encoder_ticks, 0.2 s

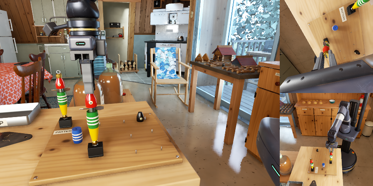R joints -8 44 64 0 72 165, 595 78 196, 0 0 -100, 39 -92 0, 17. Torso joints 507. Camera 355 448 320, 27 -91 -31, -96 -29 0
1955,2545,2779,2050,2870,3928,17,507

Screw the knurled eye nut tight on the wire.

1955,2545,2779,2049,2871,3928,32,507
